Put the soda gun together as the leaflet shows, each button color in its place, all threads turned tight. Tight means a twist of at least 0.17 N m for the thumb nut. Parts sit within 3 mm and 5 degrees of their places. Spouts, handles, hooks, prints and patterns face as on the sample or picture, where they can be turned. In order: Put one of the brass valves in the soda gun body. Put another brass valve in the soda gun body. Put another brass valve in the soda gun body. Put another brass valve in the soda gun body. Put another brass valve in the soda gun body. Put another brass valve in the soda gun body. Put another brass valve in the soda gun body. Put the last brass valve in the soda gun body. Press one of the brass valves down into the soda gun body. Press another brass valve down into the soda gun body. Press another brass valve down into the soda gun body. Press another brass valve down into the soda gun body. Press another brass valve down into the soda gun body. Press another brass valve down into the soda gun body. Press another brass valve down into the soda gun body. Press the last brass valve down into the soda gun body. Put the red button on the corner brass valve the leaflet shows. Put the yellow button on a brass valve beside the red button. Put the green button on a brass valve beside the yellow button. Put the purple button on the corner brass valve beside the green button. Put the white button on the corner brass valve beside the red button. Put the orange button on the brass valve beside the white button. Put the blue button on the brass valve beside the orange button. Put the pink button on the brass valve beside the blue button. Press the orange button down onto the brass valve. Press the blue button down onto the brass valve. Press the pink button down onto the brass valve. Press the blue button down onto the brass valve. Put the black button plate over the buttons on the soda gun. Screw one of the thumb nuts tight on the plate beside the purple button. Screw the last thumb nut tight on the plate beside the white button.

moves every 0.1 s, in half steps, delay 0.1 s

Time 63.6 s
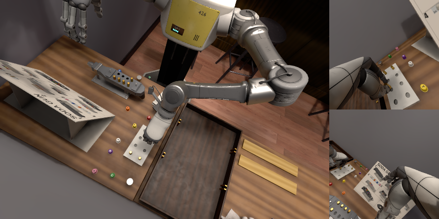C563 R458601360500600501465501406104t509490633i525612635m507613635r489613631e411586440 L512669297500600500546500589000t517461634i519438635m507453573r489457565e610595322

L465454593500534500500t501485495m500500497r500499497e485466509
L460464601502534500500t501485495m500500497r500499498e477472508
L460468601502534500500t501485495m500499497e473476508
L462470603502536500500t501485495r500498499e471478507
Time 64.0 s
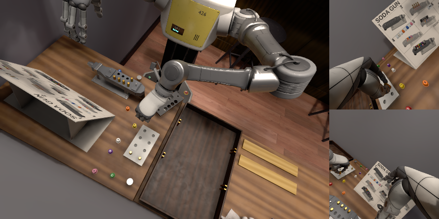C563 R457601360500600501465501406104t509490633i525612635m507613635r489613631e411586440 L504659317500600500567500574000t517461634i519438635m507453569r489455561e608587324

L462470603502536500500t501485495m500499499e465480509
L460474603502534500500t502485495e459484508
L460480605500534500500t502485495e453486510
L460488605500534500500e447490511
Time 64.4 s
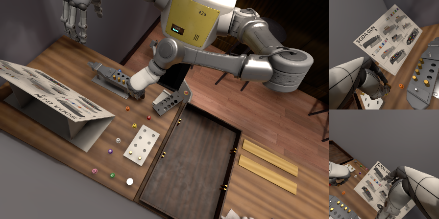C563 R458600360500600501465501406104t509490633i525612635m507613635r489613631e411586440 L493653342501600499586500552000t517461634i519438635m507452568r489453560e598581327

L460494605502534502500e445496511
L460500603502534502500
L470512584502528500500
L483528551502518500500
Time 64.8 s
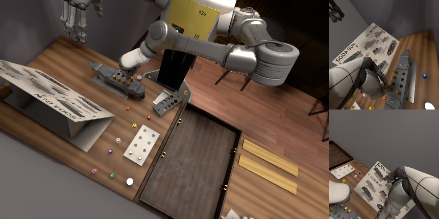C563 R458601360500600501465501406104t509490633i525612635m507613635r489613631e411586440 L486653361500600499595500532000t517461634i519438635m507452568r489453560e589580329

L494530522
L501516506500502502500
hold
hold
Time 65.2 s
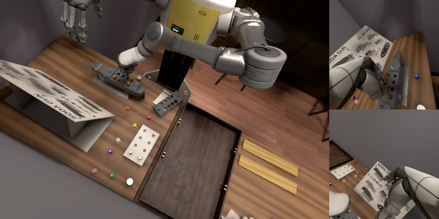C563 R458601360500600501465501406104t509490633i525612635m507613635r489613631e411586439 L484658365500600500596500527000t517461634i519438635m507452568r489453560e584584328

hold
L502512500
L504526498
L504528498
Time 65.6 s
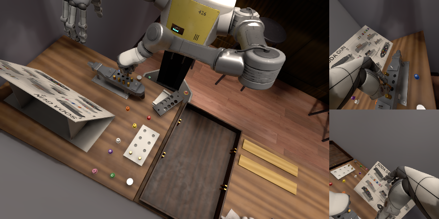C563 R457600360500600500465501406104t509490633i525612635m507613635r489613631e411586440 L484660365500600500596500527000t517461634i519438635m507452568r489453560e583585328

L504520500
L502510502
L502504502
L500502500
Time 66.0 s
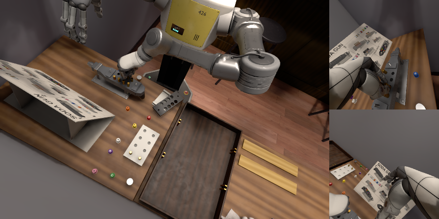C563 R458601360500600500465501406104t509490633i525612635m507613635r489613631e411586440 L484664365500600500596500527000t517461634i519438635m507452568r489453560e583590327

L498502498
L500504500
L504504500
hold
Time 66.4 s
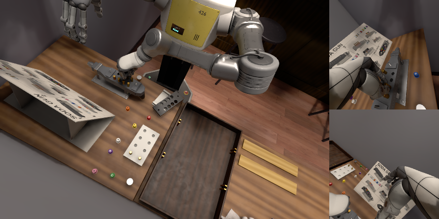C563 R458601360500600500465501406104t509490633i525612635m507613635r489613631e411586440 L483664365500600500596500527000t517461634i519439635m507452568r489453560e582590327

hold
hold
L504508500t504478491i503523490
L504514502t504475490i503526488
L506518501t504474489i504526487
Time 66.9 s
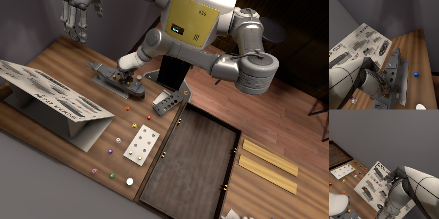C563 R458601360500600500465501406104t509490633i525612635m507613635r489613631e411586440 L483665365500600500596500527000t517460634i518439635m507452568r489453560e583591327

L506520501t504475490
L506518501t504475490i503527487
Lt503475489
Lt503475489
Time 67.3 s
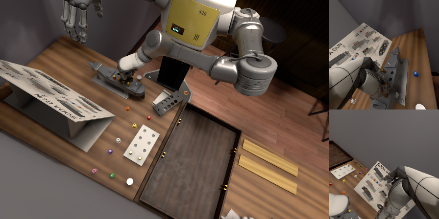C563 R458600360500600500465500406104t509490633i525612635m507613635r489613631e411586440 L484666365499600499596501527000t517460633i519439635m507452568r489453560e583592326

Lt502475489
Lt502481493i502521492
L504506500t500493498i500507498
L502498502t500501500i499500500e496494504
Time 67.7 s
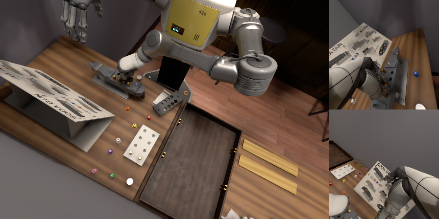C563 R458601360500600500465501406104t509490633i525612635m507613635r489613631e411586439 L484666365499600499596501527000t517459633i521438635m507452568r489453560e583592326

L500494500i497499499e500490502
L502490498t500501500i499500499e502490502
L504472498500498502500t500501500i499499500e506478505
L505452492500492500500t500502500i499498500
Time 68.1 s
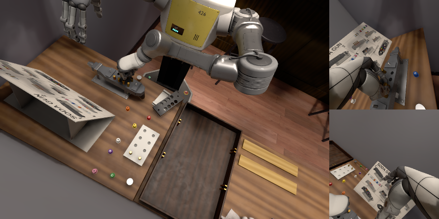C563 R457601360500600500465501406104t509490633i525612635m507613635r489613631e411586439 L484665364500600500596500527002t517462633i520436635m507452568r489453560e583589327

L508448461500482500500t499505500i498495500m500501504r500501503
L511458427500472500500m500501507r500501506
L515482401500466500500t499504501i498496500m500502508r500501506
L518506391500466500500m500500505r500501506e529508491
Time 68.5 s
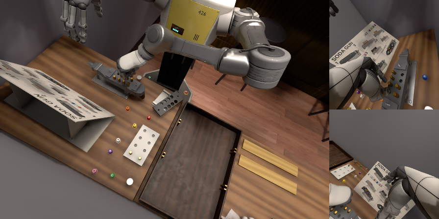C563 R458600360500600500465500406104t509490633i525612635m507613635r489613631e411586439 L485656356500600500592500539007t516466633i518432635m507453572r489454564e587584328

L516518389500466500500m499500505r500502505
L516520391498466500500m499500502
L516522393498466500500m500500502r500501502
L516520391498464500500m500499502e507522493
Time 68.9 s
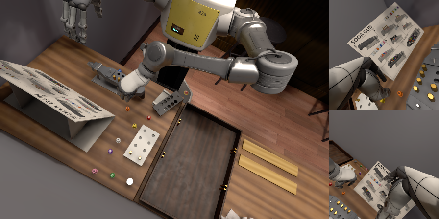C563 R458601360500600500465501406104t509490633i525612635m507613635r489613631e411586440 L488660330500600501578500563010t515468634i517430635m507454578r489456571e594588325

L516520389498464500500e503518494
L516520389498466500500e499524494
L516520389498466500500e492524495
L516522391498464500500e486526497
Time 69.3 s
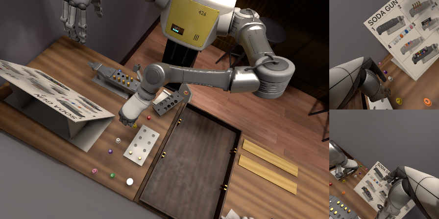C563 R458600360500600500465500406104t509490633i525612635m507613635r489613631e411586440 L491664309500600501562499579010t515468634i517430635m507453580r489457571e594590324

L516524395498466500500e480532496
L515530403498468502500e474534498
L510538435498476502500e478536498
L505540470498488500500
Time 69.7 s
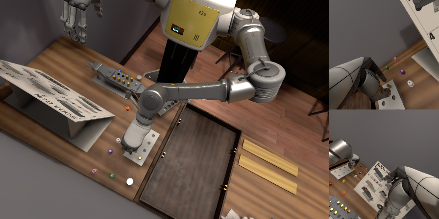C563 R457601360500600500465500406104t509490633i525612635m507613635r489613631e411586440 L494669286500600501540499592010t515468634i517430635m507453580r489457571e591596323

L503526490
hold
hold
hold
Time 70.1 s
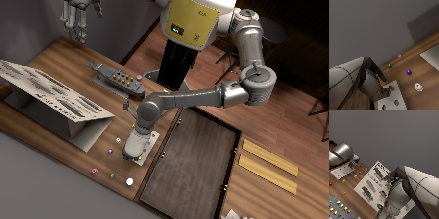C563 R458600360500600500465501406104t509490633i525612635m507613635r489613631e411586440 L495675282501600501535499594010t515468634i517430635m507453580r489457571e589600323

L500518502
L500538500
L502538500
L502524500
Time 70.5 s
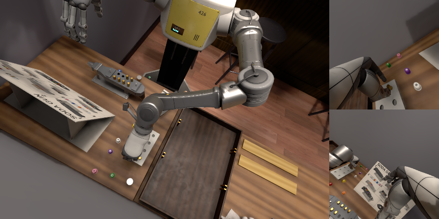C563 R458600360500600500465501406104t509490633i525612635m507613635r489613631e411586440 L494679282501600500535499593010t515468634i517430635m507453580r489457571e589603323

L502510502
hold
hold
hold
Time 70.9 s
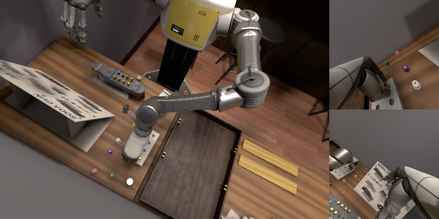C563 R458600360500600500465501406104t509490633i525612635m507613635r489613631e411586440 L494683282500600500535500594010t515468634i517430635m507453580r489457571e588606323

L504498500
hold
L504498500
hold
hold
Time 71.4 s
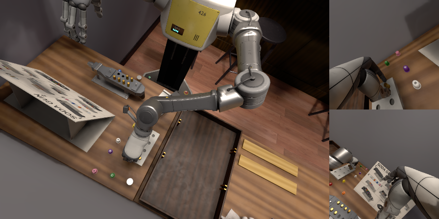C563 R458601360500600500465501406104t509490633i525612635m507613635r489613631e411586440 L494683281500600500535500593010t515468634i517430635m507453580r489457571e589606323

hold
Lt501496500i500503500
Lt501495500i500505500
Lt501495500i500505500
Lt501495500i500505500
Lt501496500i501505500
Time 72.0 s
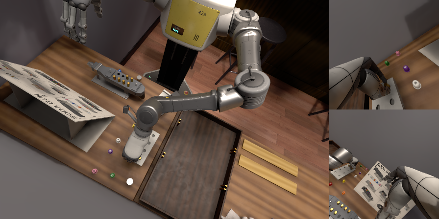C563 R458601360500600500465501406104t509490633i525612635m507613635r489613631e411586440 L494683281500600500535499594003t516463634i517435636m507453580r489457571e589606323

Lt501495500i501505500
Lt500496498i500505498
Lt501490496i501511496m500500497r500500497
Lt502484493i503516493
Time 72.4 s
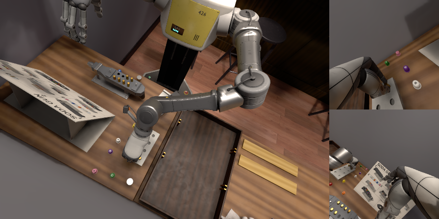C563 R458601360500600500465501406104t509490633i525612635m507613635r489613631e411586440 L494683281500600500535500594000t517461634i517438635m507453580r489457571e589606323

Lt502483494m500500496r500500497
L502486502t502483494i503516494m500500497r500500497
L502466502500502500500t501484495m500500497r500500497
L501438512500510500500t502484495m500500497r500500497e510464503
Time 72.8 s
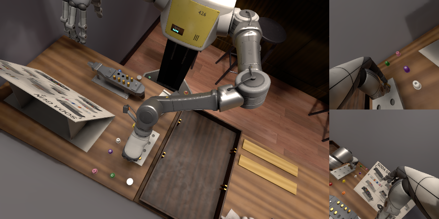C563 R458601360500600501465501406104t509490633i525612635m507613635r489613631e411586440 L494681281500600500536499593000t517460634i518438635m507452576r489457567e589605323

L497416530500520502500t502484495m500500497r500499497e518442506
L493412554500528502500t502484495m500500497r500499497
L491424577500530500500t502484494m500500497r500499497
L487440593500532498500t502484494m500500497
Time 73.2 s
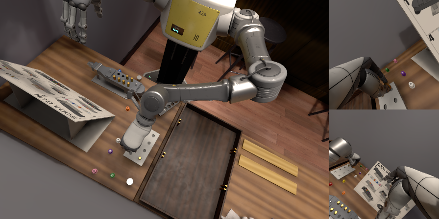C563 R458600360500600500465501406104t509490633i525612635m507613635r489613631e411586440 L493665289500600500550500587000t517460634i518438635m507452572r489456563e593595323

L484452601500532500500t502484494m500500497r500499498
L482462605502530500500t502484494m500499497e499472508
L482468607502530500500t502485494r500498499e493472509
L484476611502532500500t502485494e489478509
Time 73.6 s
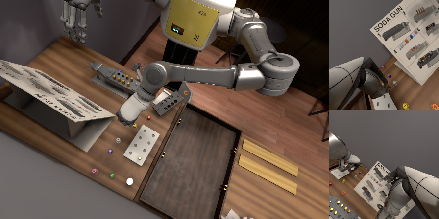C563 R458601360500600501465501406104t509490633i525612635m507613635r489613631e411586440 L488655313500600499570501572000t517460634i518438635m507451568r489454560e595585326

L483484613502532500500t502485495e483484508
L483490613502530498500
L481496613502530498500
L481498613502530500500
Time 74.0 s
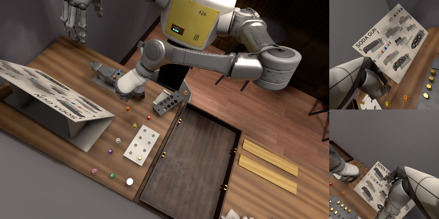C563 R458600360500600501465501406104t509490633i525612635m507613635r489613631e411586440 L484653337501600500584500554000t517460634i518438635m507451568r489453560e590582328

L482498611502532500500e465498509
L484502611502532500500e461496512
L484504609500530500500e457500512
L488514589500524500500e459512508
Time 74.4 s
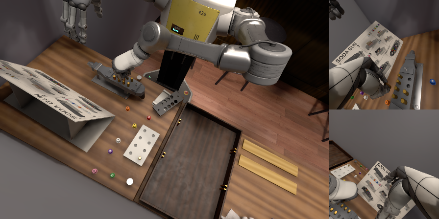C563 R458601360500600501465501406104t509490633i525612635m507613635r489613631e411586439 L480653358501600500593500536000t517460634i518438635m507451568r489453560e584581329

L493528554502514500500e470526501
L500530524502506502500e486530495
hold
L504502502
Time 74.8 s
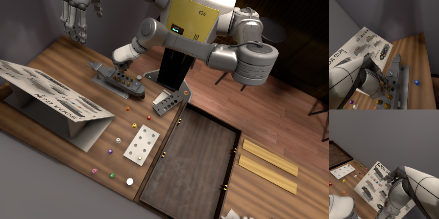C563 R457601360500600501465501406104t509490633i525612635m507613635r489613631e411586439 L478658368500600500596500527000t517460634i518438635m507451568r489453560e578585330

L502498502
hold
L502506500
L504520498
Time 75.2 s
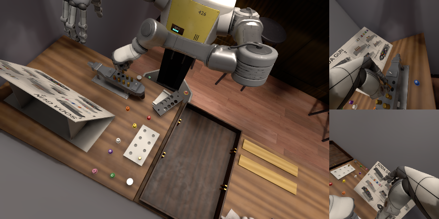C563 R458600360500600500465501406104t509490633i525612635m507613635r489613631e411586439 L478658368500600500596500527000t517460634i518438635m507451568r489453560e578585330

L504526496
L504522498
L504516500
L504508502
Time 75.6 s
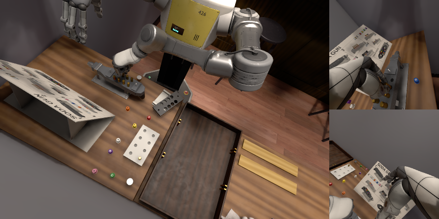C563 R458601360500600501465501406104t509490633i525612635m507613635r489613631e411586439 L479663367500600500596500527000t517460634i518438635m507451568r489453560e578589329

L500502500
L498502500
L498504500
L502502500
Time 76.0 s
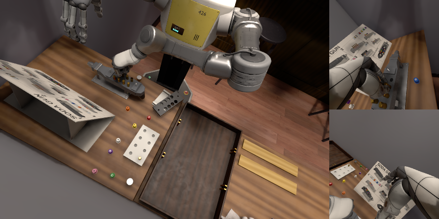C563 R458600360500600500465501406104t509490633i525612635m507613635r489613631e411586439 L478664367500600500596500527000t517460634i518438635m507451568r489453560e577591329

L506504503
hold
hold
L504502500
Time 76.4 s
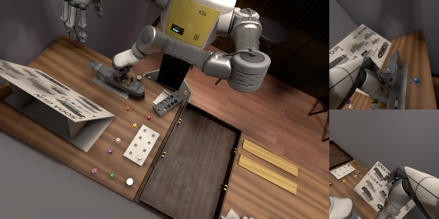C563 R458601360500600500465501406104t509490633i525612635m507613635r489613631e411586439 L478665367500600500596500527000t517460634i518438635m507451568r489453560e577591329

hold
L504506500t505477491i504523490
L504510500t505474489i504526488
L504516500t505473489
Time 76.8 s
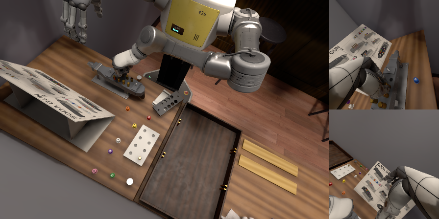C563 R458601360500600500465501406104t509490633i525612635m507613635r489613631e411586439 L478665367500600500596500527000t517460634i517438635m507451567r489453560e577591328

L506518501i505526488
L506520501
hold
Lt503474488i505527487
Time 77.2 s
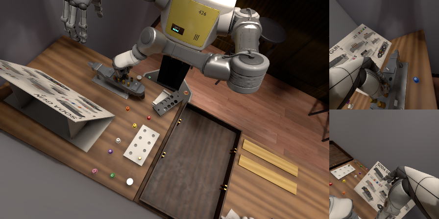C563 R458600360500600500465500406104t509490633i525612635m507613635r489613631e411586439 L478666367499600500596501527000t517459634i518438635m507451567r489453560e577593328

Lt503474489
Lt503474489
L504510500500500498500t501487495i502514495
L502502500t500499500i501500500
